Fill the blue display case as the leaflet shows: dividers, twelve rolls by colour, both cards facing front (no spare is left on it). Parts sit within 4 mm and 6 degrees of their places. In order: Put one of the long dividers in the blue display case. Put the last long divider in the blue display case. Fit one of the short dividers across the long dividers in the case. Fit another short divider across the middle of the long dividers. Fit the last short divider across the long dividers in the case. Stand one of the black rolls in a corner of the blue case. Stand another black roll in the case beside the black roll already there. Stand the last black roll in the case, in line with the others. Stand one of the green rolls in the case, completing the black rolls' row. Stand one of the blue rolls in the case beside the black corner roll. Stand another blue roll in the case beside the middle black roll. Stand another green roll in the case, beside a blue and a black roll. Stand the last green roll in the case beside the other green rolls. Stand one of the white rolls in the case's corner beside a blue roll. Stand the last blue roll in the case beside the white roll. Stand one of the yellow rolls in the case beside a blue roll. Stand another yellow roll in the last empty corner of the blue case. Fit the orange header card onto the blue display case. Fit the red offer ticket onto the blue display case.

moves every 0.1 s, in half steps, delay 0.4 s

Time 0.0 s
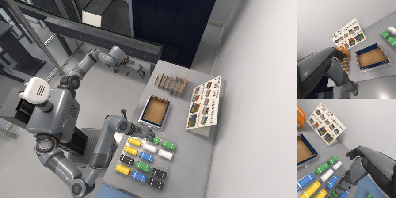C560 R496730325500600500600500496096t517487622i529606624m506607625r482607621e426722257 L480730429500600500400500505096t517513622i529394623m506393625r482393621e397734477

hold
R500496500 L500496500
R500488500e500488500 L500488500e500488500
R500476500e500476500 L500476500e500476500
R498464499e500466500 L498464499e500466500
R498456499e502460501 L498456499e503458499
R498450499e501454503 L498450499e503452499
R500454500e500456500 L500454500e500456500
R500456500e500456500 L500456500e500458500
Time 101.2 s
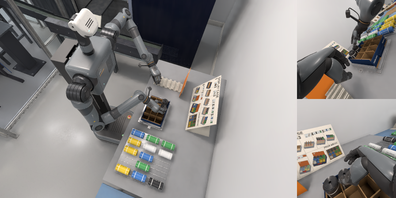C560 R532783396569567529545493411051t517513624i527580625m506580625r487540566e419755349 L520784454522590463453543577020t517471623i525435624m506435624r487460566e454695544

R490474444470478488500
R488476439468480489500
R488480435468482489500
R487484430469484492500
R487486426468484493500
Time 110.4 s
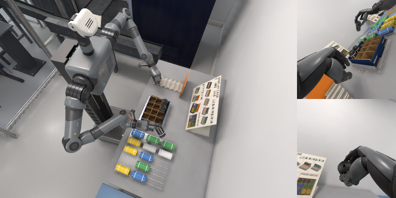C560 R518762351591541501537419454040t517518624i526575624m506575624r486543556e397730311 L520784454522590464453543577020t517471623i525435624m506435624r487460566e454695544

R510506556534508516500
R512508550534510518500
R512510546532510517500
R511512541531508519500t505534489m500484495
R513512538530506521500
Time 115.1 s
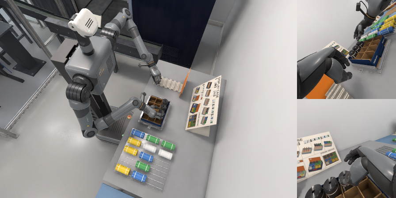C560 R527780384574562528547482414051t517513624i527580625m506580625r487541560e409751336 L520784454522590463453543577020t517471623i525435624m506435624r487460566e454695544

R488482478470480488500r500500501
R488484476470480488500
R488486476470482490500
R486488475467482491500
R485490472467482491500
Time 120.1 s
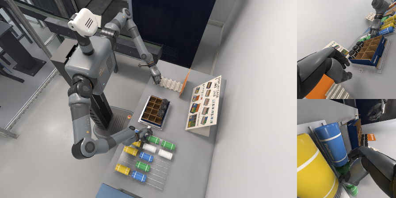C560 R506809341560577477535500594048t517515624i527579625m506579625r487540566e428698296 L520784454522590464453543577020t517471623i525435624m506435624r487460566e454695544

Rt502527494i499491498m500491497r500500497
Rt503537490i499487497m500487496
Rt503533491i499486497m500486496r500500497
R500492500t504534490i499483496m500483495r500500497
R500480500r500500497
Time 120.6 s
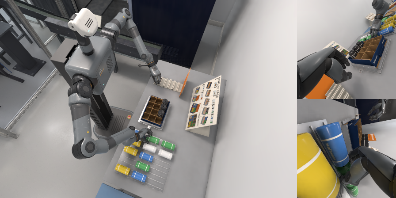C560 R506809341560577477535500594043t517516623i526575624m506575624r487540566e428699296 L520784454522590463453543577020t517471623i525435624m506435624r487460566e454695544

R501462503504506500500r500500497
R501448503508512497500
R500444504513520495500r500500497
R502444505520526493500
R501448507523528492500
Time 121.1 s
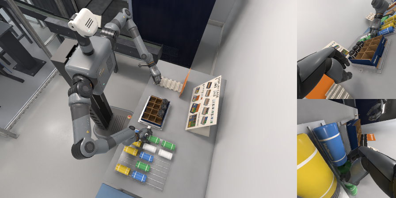C560 R505807341560577477536500593040t516518623i526575624m506575624r487540562e428697296 L520784454522590464453543577020t517471623i525435624m506435624r487460566e454695544

R501450507523530492500r500501499
R503452510525530493500
R504454512525528491500
R505456513525528491500r500501499
R505458515525526493500
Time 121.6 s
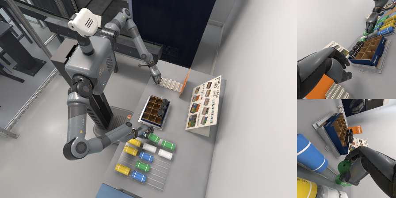C560 R506792343559577477555483582040t516518623i526575624m506575624r487540558e422691294 L520784454522590463453543577020t517471623i525435624m506435624r487460566e454696544

R505460515527526492500
R505462515527526492500
R507464516527524492500
R506466517529524492500
R505468519530524491500
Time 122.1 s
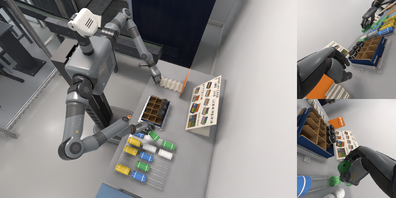C560 R507780346558579480572461557040t516518623i526575624m506575624r487542557e417689293 L520784454522590463453543577020t517471623i525435624m506435624r487460566e454696544

R506472517530522491500
R508474518529520492500
R510476519531520493500
R507480520531522493500
R507482520531522493500
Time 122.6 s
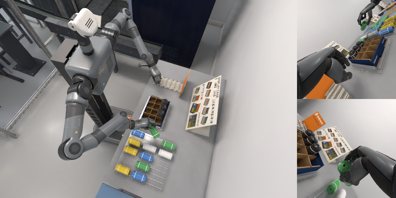C560 R509770351560579488579444525040t516518623i526575624m506575624r487542557e416691294 L520784454522590464453543577020t517471623i525435624m506435624r487460566e454695544

R509482521530520495500
R510486519532518496500
R510490519532520496500
R510492519531520498500
R510494519533520498500
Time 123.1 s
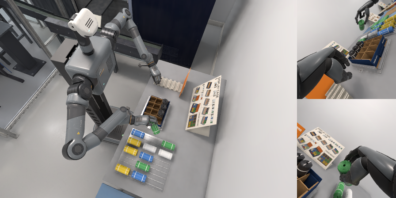C560 R511765357564577499577436491040t516518623i526575624m506575624r487542557e417697294 L520784454522590464453543577020t517471623i525435624m506435624r487460566e454695544

R510496519533520498500
R510500519532520500500
R510502519532520500500
R510504517532520502500
R511506515532520502500
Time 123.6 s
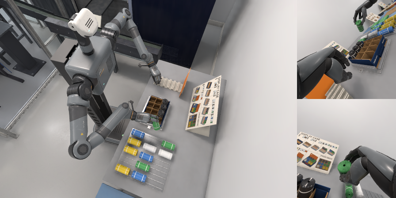C560 R514762362566574510570443458040t516518623i526575624m506575624r487542557e420705297 L520784454522590464453543577020t517471623i525435624m506435624r487460566e454695544

R510510517531520504500
R511514515530520506500
R512516513532522507500
R511518515532522507500e486562535
R512522513529522508500e458588556
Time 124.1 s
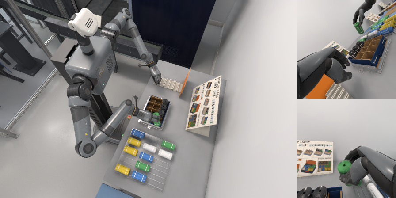C560 R517764367568570520560461430040t516518623i526575624m506575624r487542557e423716301 L520784454522590464453543577020t517471623i525435624m506435624r487460566e454695544

R510526508527522509500e449590568
R509528506523520507500e466566562
R510530508517516505500t505534490r500501499e483544547
R507526505510508502500
R502520501
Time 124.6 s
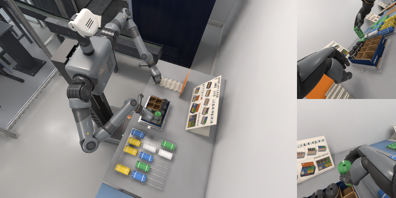C560 R520769371568569526545489411040t516518623i526575624m506575624r487542557e421731311 L520784454522590464453543577020t517471623i525435624m506435624r487460566e454695544

R500514500500500500500
R498508499
hold
R500500500
hold
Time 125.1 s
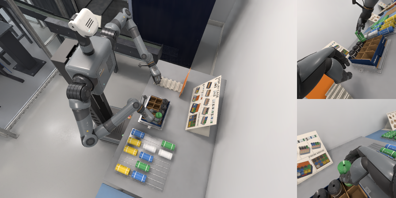C560 R522776373568568527537500407040t517518623i526575624m506575624r486543556e416742321 L520784454522591464453543577020t517471623i525435624m506435624r487460566e454695544

hold
R506504502
R511508505503500499500
R509512504
R504514502
R500520500
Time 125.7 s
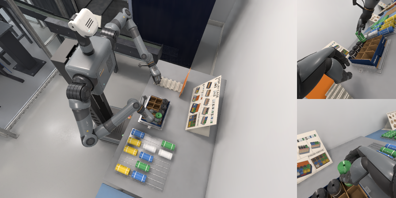C560 R522777373568568527537500407040t517518623i526575624m506575624r486543556e416742321 L520784454522590463453543577020t517471623i525435624m506435624r487460566e454695544

R496526500
R496536500
R496544498
R498540499
R498534499t503526494i499487498m500487497
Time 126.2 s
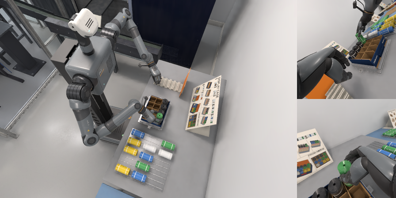C560 R524781373568568527537501407040t517518623i526575624m506575624r486543556e417743323 L520784454522590464453543577020t517471623i525435624m506435624r487460566e454695544

R498524499t501509499i500496500m500496499
R498514499t500499500i500501500m500501500
Rt500499500i500501500m500501500
Rm500501500
hold
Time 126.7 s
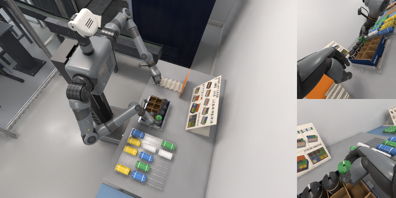C560 R523791373568568528537501407040t517518623i526575624m506575624r486543556e415745325 L520784454522590464453543577020t517471623i525435624m506435624r487460566e454695544

hold
R500502500t501497500i500504500m500504500
Rt501495500i501506500m500505500r500498504
R500496500t500496500m500504500r500497506
R500488500t500499500i500501500m500500499r500498507
R498472499498498499500i500498500m500499500r500499506
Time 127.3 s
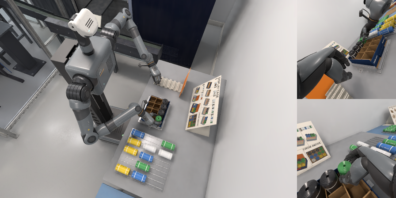C560 R523793373568568528537501407045t517516624i526577625m506577625r486543556e415745326 L520784454522590464453543577020t517471623i525435624m506435624r487460566e454695544

R496460498496494494500r500500505
R493458497489486485500
R489460495483480478500
R487464495479478476500
R486466492477480478500t500501500
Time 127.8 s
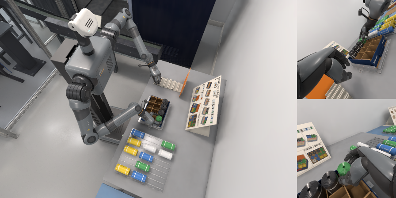C560 R523790373568568528537500407053t517512624i527582625m506581624r487540563e415745325 L520784454522590463453543577020t517471623i525435624m506435624r487460566e454695544

R483470493476480479500
R481474492475480481500
R480476492473480482500
R478478491470480483500
R477482488469482487500
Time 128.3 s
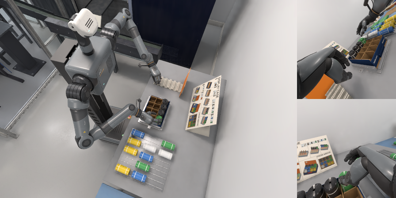C560 R521779372575559530550478417051t517513624i527580625m506581625r487540566e410739317 L520784454522590463453543577020t517471623i525435624m506435624r487460566e454696544

R474484489470482490500
R475486488470482490500e487462473
R473490487468484489500e489460474
R470492488467484491500e488462478
R470494488465484495500
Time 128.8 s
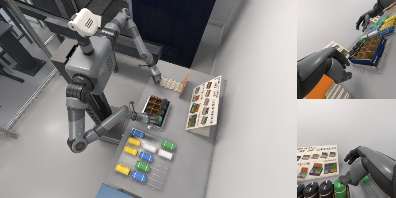C560 R515772369578555529559449437051t517513624i527580625m506581625r487540566e404731310 L520784454522590463453543577020t517471623i525435624m506435624r487460566e454695544

R471496486465484496500
R469498487467484497500
R469500487466484499500
R469502487466482499500
R469504485468482500500
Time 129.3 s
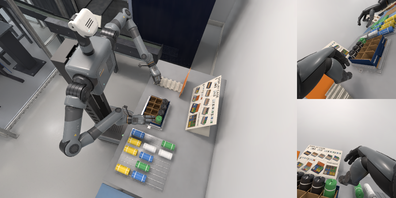C560 R507770366578557524562429467051t517513624i527580625m506581625r487540566e400720303 L520784454522590463453543577020t517471623i525435624m506435624r487460566e454695544

R469506487467484502500
R469510487466484504500
R469512487466484504500
R470512488466484504500
R470514488465482505500
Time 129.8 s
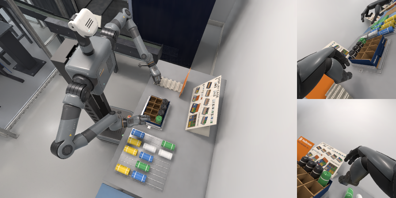C560 R498770362576563517564423501051t517513624i527580625m506581625r487540566e397707298 L520784454522590463453543577020t517471623i525435624m506435624r487460566e454695544

R472516489467482506500
R474516489467482506500
R474518489467482506500
R475520488469482507500
R476522490468482509500
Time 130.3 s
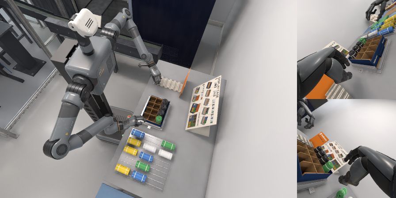C560 R490773358572570507563432536051t517513624i527580625m506581625r487540566e396696296 L520784454522590463453543577020t517471623i525435624m506435624r487460566e454695544

R477524493468480509500
R480526492468480509500
R483526493468480509500
R485526494468480509500
R485528494468480509500
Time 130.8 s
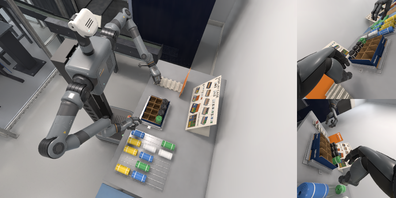C560 R483779355567574496558451565051t517513624i527580625m506581625r487540566e396688295 L520784454522590463453543577020t517471623i525435624m506435624r487460566e454695544

R488530497470480509500
R492530499470480509500
R494530498475482507500
R497530501483486506500
R497526501490492504500
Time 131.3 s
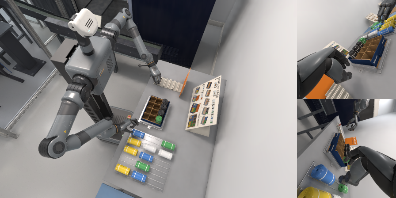C560 R478786353563576485546479586051t517513624i527580625m506581625r487540566e398685295 L520784454522590464453543577020t517471623i525435624m506435624r487460566e454695544

R499522497
R500516500
R498510499
hold
hold
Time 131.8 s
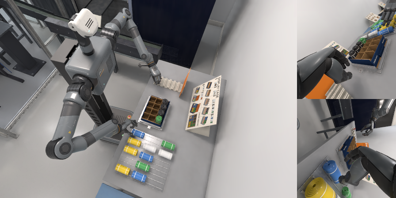C560 R476795352561576479534500594051t517513624i527580625m506581625r487540566e405688294 L520784454522591464453543577020t517471623i525435624m506435624r487460566e454695544

hold
R500516500500502500500
R500532500
R498538499500502500500
R498538499
